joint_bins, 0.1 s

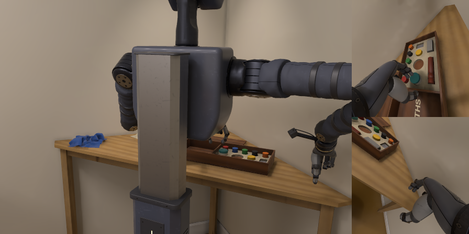R joints 75 113 -120 135 21 -29 60, 291 -408 92, 0 0 -100, 100 0 0, 71, tips 15 4 124, 24 90 125, 6 90 125, -10 41 66, -21 39 60. L joints 35 26 -48 104 49 -71 -7, 493 31 96, 0 0 -100, -52 85 0, 44, tips 14 -18 124, 24 -76 125, 6 -76 125, -10 -40 66, -21 -39 59. Torso joints 748. Base. Camera -849 -402 550, 87 42 -24, 44 -90 1

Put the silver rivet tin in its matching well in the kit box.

128 128 128 128 128 128 128 187 128 128 128 128 128 128 128 128 128 128 128 128 128 128 128 126 136 131 131 136 130 121 122 128 128 128 128 128 128 128 128 128 128 128 128 128 128 128 128 128 128 128
